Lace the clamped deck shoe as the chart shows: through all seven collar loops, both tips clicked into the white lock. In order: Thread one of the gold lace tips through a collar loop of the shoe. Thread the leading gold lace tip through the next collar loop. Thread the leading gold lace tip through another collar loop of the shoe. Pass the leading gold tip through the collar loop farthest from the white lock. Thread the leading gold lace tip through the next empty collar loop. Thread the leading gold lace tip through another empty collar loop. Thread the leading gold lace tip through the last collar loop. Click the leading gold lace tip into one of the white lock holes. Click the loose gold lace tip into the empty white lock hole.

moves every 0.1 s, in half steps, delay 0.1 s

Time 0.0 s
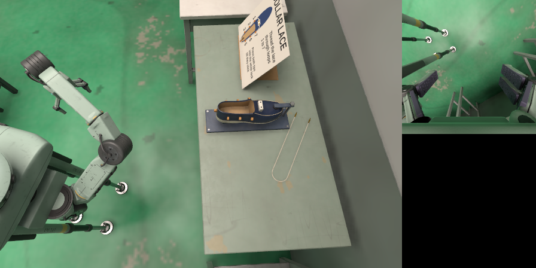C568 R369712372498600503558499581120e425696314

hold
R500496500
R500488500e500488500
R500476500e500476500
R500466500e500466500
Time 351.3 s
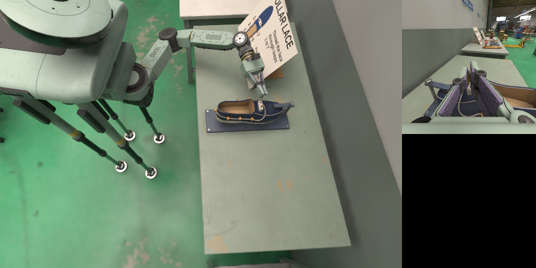C568 R565704375530503405405500470005e464726460

R497506495488500498500
R498500499496500501500
hold
R500502500500500500500
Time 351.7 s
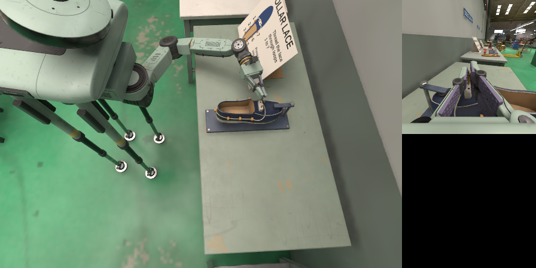C568 R565705375530500405405499470005e464731458

hold
hold
R500504500
R499510502
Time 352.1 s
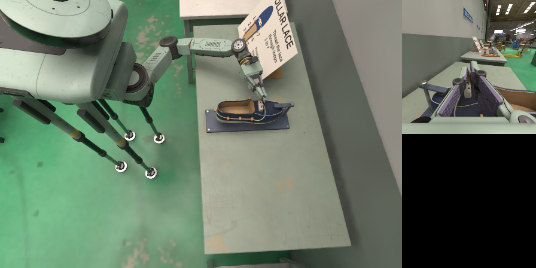C568 R565705374530500405405500470005e463731458

R499514502
R500512500
R500510500
R500510500
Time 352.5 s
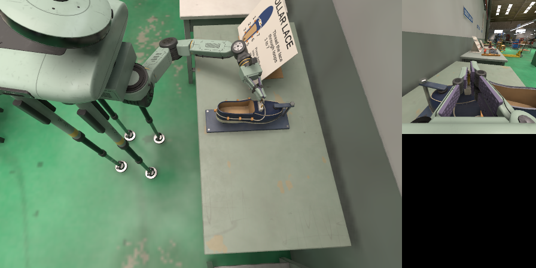C568 R565707375530500405405500470005e463733458

hold
hold
hold
R500508500
R500512500
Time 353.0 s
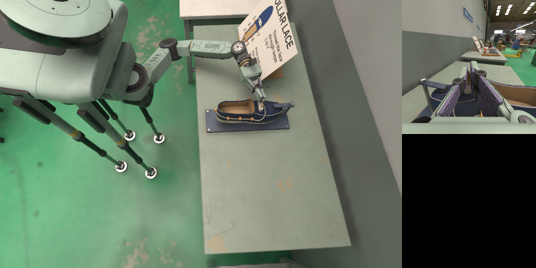C568 R565708375530500405405500470005e463734458

R500514500
R501516498
hold
hold
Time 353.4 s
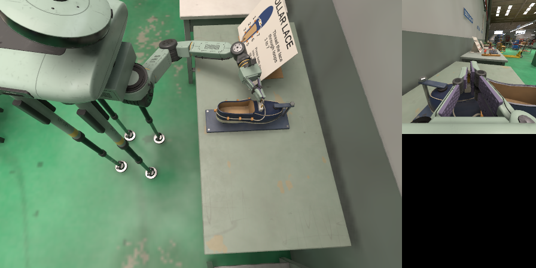C568 R565710375531499405405500469005e462735457

R500506500
hold
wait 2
R500508500
hold
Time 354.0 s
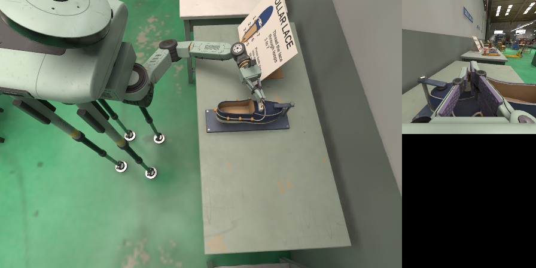C568 R565710375530499405405500470005e462735457

hold
R500504500
R500500500e500484506
R500498500e501488504
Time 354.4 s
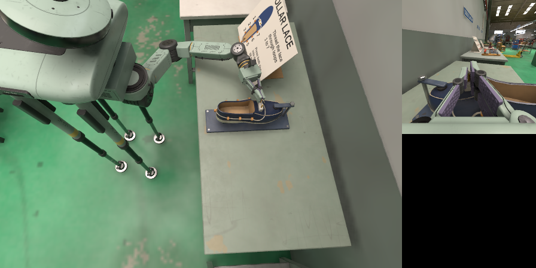C568 R565710375530500405405500470005e462734458

R500496500e501492503
hold
hold
hold
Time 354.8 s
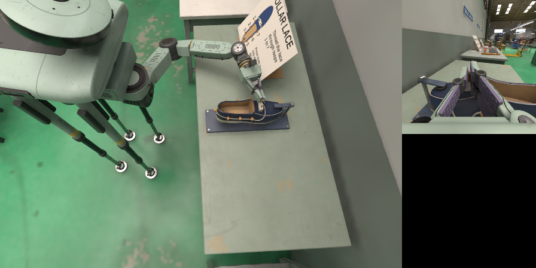C568 R565710375530501405405499470005e462733458

R500498500
R500500500498500499510
hold
hold
hold
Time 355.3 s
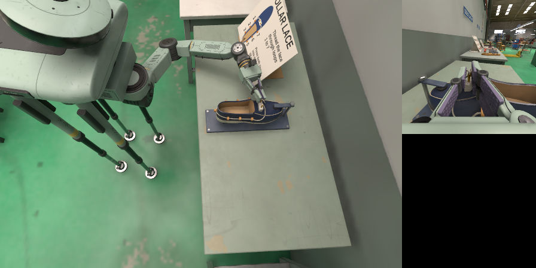C568 R565710375530500405405500470016e462733458

R499500502
R496498511
R493494523
R488486536
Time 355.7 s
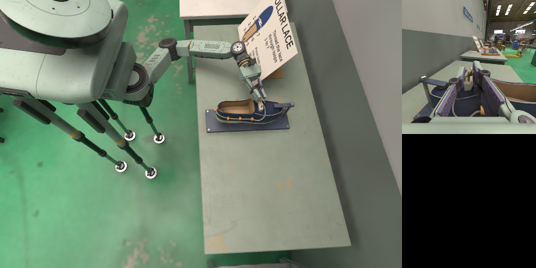C568 R564709378530500405405499470016e461733458

R485478546504500501534
R484470541513496504500
R483466532525492508500
R480464529530490512500
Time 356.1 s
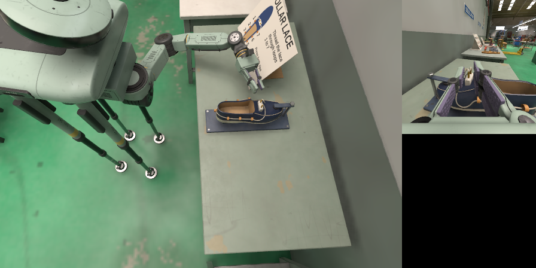C568 R561703386533510406406499467026e456724463

R480466529530490512500
R482466528530490512500
R482466528530490512500
R480464529532490512500e468388502
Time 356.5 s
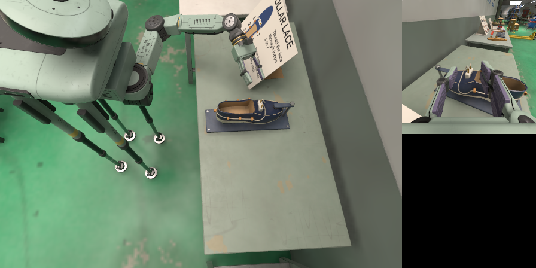C568 R557696392538533414409499459050e449702466

R481466527528490511500
R488478517519494506500
hold
R502500501
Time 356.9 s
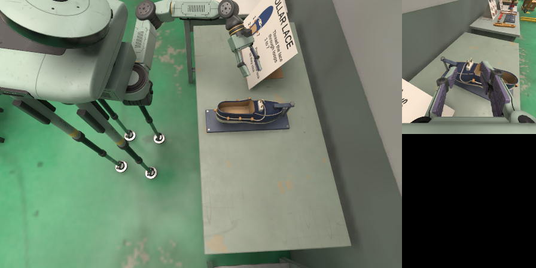C568 R554691395540547421411501455050e445688466

hold
hold
hold
hold
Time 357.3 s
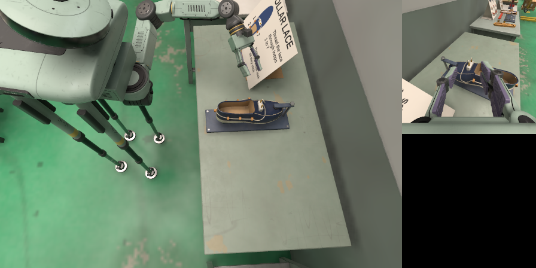C568 R554691395540547421411501455050e445688466

hold
hold
hold
hold
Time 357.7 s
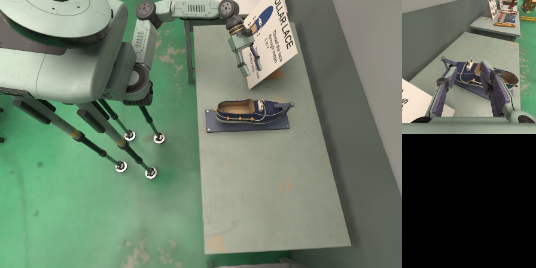C568 R554691395540547421411501455050e445688466

done
